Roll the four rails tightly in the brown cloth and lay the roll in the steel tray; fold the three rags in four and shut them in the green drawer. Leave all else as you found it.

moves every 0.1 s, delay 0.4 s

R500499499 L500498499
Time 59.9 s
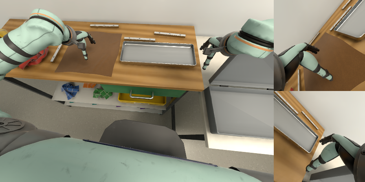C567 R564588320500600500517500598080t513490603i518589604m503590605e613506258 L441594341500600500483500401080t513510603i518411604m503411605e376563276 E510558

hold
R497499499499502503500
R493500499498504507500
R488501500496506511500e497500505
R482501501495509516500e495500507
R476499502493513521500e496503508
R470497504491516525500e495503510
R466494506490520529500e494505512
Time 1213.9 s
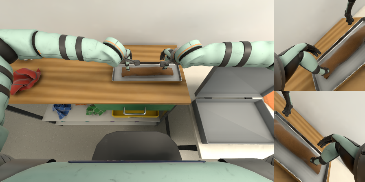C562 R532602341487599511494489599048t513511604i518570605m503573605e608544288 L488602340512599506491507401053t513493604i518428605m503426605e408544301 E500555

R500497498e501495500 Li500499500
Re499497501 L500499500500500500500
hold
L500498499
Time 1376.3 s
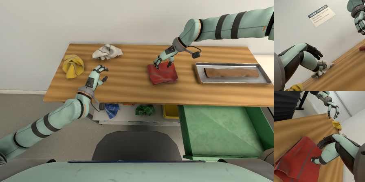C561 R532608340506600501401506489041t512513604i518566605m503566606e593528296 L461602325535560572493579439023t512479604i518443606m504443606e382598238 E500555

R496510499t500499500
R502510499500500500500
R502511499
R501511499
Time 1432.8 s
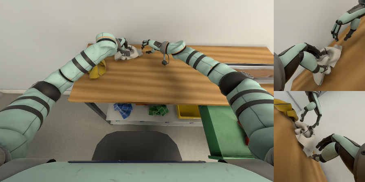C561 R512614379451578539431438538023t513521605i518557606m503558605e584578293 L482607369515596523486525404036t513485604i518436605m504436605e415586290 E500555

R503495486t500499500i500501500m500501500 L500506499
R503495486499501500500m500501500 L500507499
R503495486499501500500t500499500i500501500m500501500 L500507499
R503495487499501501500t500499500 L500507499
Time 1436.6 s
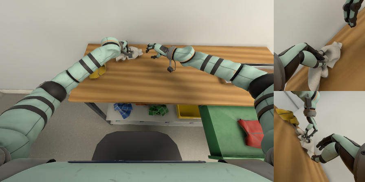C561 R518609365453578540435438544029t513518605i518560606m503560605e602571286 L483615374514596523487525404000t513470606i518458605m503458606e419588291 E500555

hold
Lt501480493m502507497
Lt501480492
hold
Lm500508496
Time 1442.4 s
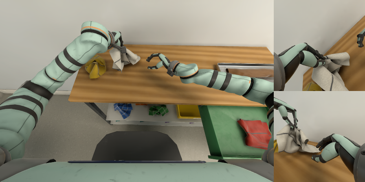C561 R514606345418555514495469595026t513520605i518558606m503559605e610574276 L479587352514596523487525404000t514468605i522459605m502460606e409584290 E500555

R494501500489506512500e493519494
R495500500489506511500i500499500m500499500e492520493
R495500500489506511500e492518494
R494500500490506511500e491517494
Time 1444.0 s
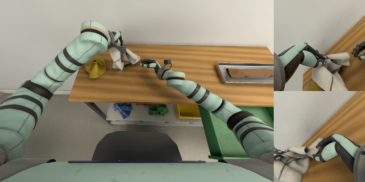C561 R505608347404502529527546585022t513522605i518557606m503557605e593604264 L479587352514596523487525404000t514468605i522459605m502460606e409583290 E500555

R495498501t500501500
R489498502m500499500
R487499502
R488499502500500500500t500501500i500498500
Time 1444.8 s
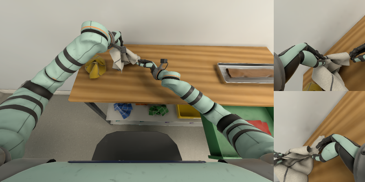C561 R500608349405500531527550582021t513522605i518556606m503556605e587607265 L480587352514596523487525404000t514468605i522459605m502460606e409583290 E500555

R493499501
hold
hold
Rt499500500
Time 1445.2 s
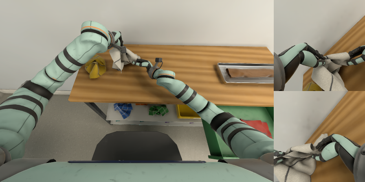C561 R495608350405500531527550582020t513523605i518555606m503556605e583607267 L479587352514596523487525404000t514468605i522459605m502460606e409583290 E500555

R500498499
hold
hold
R501499499
hold
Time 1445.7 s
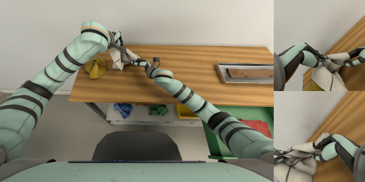C561 R494609351405500531527550582019t513523605i518555606m503556605e582608267 L479587352514596523487525404000t514468605i522459605m502460606e409583290 E500555

hold
R500498499
hold
R499498500t500506500i500494500m500495500
R498498500
R498498500t500506500i500494500m500495500
Rt500506500i500493500m500495500
R500498499t500505500i500494500m500495500
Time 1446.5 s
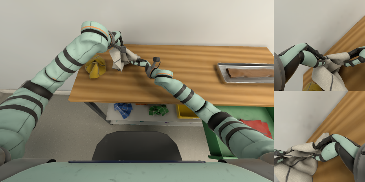C561 R494609351405500531527550582019t513523605i518555606m503556605e582608267 L479587352514596523487525404000t514468605i522459605m502460606e409583290 E500555

Rt500505500i500493500m500494500
Rt500506500i500493499m500494500
Rt500506500i500493498m500494500
Rt500507499m500494499
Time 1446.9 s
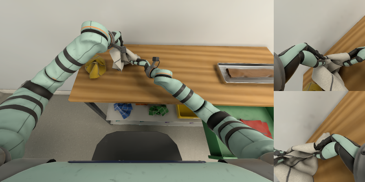C561 R493608351405500531527550582003t513531605i518546606m503548606e581608268 L480587352514596523487525404000t514468605i522459605m502460606e409583290 E500555

Rt501508498i499496499m500498499
Rt502517495i498490496m501493497
Rt503524491i497485493m501491495
Rt503527489i497484492m501490495
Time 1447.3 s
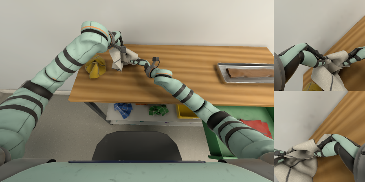C561 R493608351405500531527550582000t512533606i519542606m503543606e581608268 L479587352514596523487525404000t514468605i522459605m502460606e409583290 E500555

hold
hold
Rt503525490
hold
hold
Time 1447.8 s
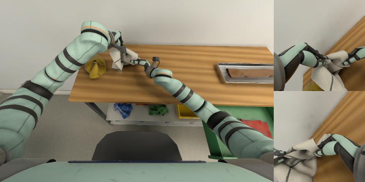C561 R493608351405500531527550582000t513535606i519542606m504543606e581608268 L480587352514596523487525404000t514468605i522459605m502460606e409583290 E500555

L500499499t501482493i495509496m502504497
L500500499t500494497i496501499m501495499
Lt499507499i497487500m500485499
Lt500512499i498484500m500483499
Lt501514500i499481500m501485500
Lt500509500i499490500m501493500
Lt500503500i500497499
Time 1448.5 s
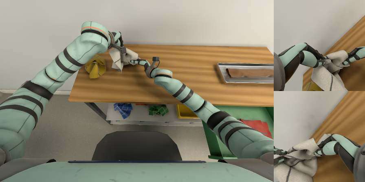C561 R493608351405500531527550582000t513535606i519543606m504543606e581608268 L479588352514596523487525404000t512468605i519457606m503457606e409584290 E500555

R501495499501499499500 L499498498t500501500i500501500m500499500
R504490498502497497500 L498495498
R506486497503495496500 L498493498t500501500i500499500
R507486497504494495500 L498493498
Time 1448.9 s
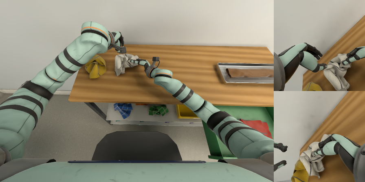C561 R493608351405500531527550582000t513535606i519543606m504543606e581608268 L479588352514596523487525404027t513480604i518440605m504441605e409584290 E500555

R506486497504494495500 L498494498t500501500i500499500m500499500
R506486496503495495500e517480513 L498494498
R506482497504494493500 L495493497499500498500
R508477498505493490500 L491492494498501493500
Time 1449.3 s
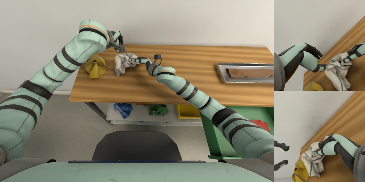C561 R495605350404504526525546585000t513535606i519543606m504543606e585604270 L479586352514596523487525404028t513481604i518440605m504440605e409583290 E500555

R509472498506492488500 L487492492497501490500
R508471498506492488500 L485492492497501489500
R508472498505492488500 L485492492497501489500
R509471499506492488500 L486493491496502489500
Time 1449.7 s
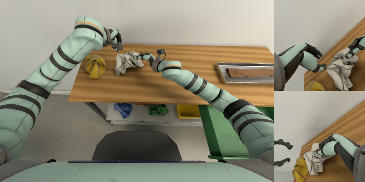C561 R498597349402514517521537591000t513535606i519543606m504543606e595592277 L476583350519596522488524404029t513481604i518440605m504440605e406582289 E500555

R509471499506492488500 L486493491496502489500
R508472498506492488500e511454510 L486493492497501490500
R507472498506492489500 L488496492497501490500
R505471499506493490500 L490501491497500490500
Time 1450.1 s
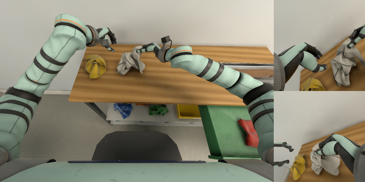C561 R502585348405531508516525596000t513535606i519542606m504543606e603574284 L471581347535592516489521403029t513481604i518440605m504439605e398584283 E500555

R503472501506495490500 L492504491498499490500t500498500i500502500
R502472501506495490500 L493505491499499490500t500493499i500505499m500502500
R501472501506494491500 L494505491499500490500t500498500i500502500m500501500
R502471501507494491500 L494505491498500490500t500501500i500499500
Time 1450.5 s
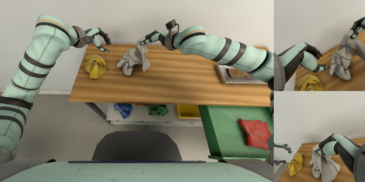C561 R505574348411546501508514599000t513535606i519542606m504543606e606556287 L466580343549586511491518402029t513481604i518440605m504439605e393586276 E500555

R502472501507495490500 L494505491498499490500i500499500m500501500
R502472500507495491500 L494505491498499490500
R502474500506496492500 L495506492498500491500t500499500i500501500
R501476501505497493500 L497508494499501492500t501493499i500504499m500501499
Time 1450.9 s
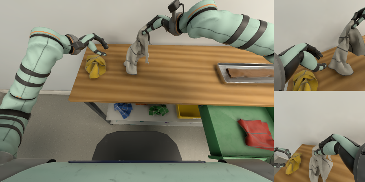C561 R507563349419559499502503600000t513535606i519542606m504543606e606544289 L463582340562578510495516401024t513478604i518442605m504441605e391592268 E500555

R500478501504498494500 L499508496499501493500t500498500i500501500m499500500
R499478501504498495500 L500508497499501493500t500494499i500503500m500502500
R500478501504498495500 L500508497499501494500t499503501i500498501m500500501
R500478500504498495500 L500508496499501494500
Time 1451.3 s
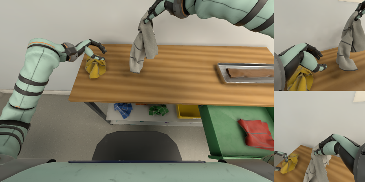C561 R508552350427569500495495600000t513535606i519542606m504543606e604536290 L461585337572569508497515401024t513479604i518443605m504442605e390597260 E500555

R500478500504499495500 L500507496498501493500
R500479500504499495500 L499507496498501493500
R499483500503499496500 L499506497499500495500
hold
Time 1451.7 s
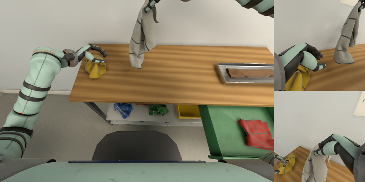C561 R507544351432574502492490599000t512535606i519542606m504543606e603531290 L461588336578562506497513401021t513476604i518444605m504442605e391600256 E500555

R501497499
hold
hold
hold
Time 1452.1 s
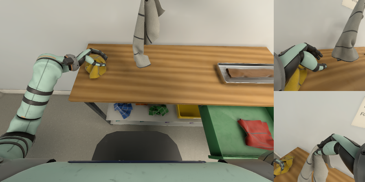C561 R507537351437578504490486599000t512535606i518542606m504543606e601526291 L461591335583555504497511401024t512479605i518442605m504442605e393603252 E500555

hold
R500499498
hold
hold
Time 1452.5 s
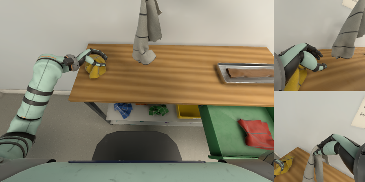C561 R507537351437578505490486599000t512535606i518542606m504543606e600526291 L461591335583555504497511401024t512479605i518442605m504442605e393604251 E500555

hold
hold
hold
hold
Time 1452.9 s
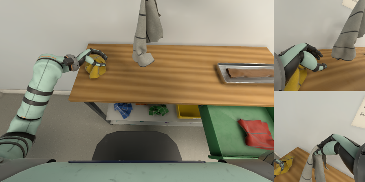C561 R507537351437578505490486599000t512535606i518542606m504543606e601526291 L461591335583555504497511401024t512479605i518442605m504442605e393604251 E500555

hold
hold
hold
hold
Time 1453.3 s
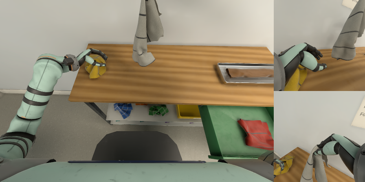C561 R507537351437578505490486599000t512535606i518542606m504543606e601526291 L461591335583555504497511401024t512479605i518442605m504442605e393604251 E500555

hold
hold
hold
hold
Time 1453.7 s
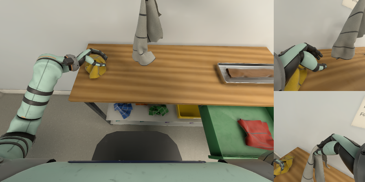C561 R507537351437578505490486599000t512535606i518542606m504543606e601526291 L461591335583555504497511401024t512479605i518442605m504442605e393604251 E500555

hold
hold
hold
hold
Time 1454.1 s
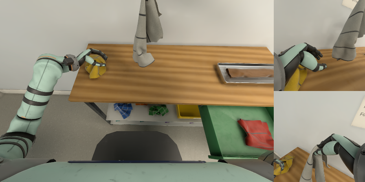C561 R507537351437578505490486599000t512535606i518542606m504543606e601526291 L461591335583555504497511401024t512479605i518442605m504442605e393604251 E500555

hold
hold
hold
hold
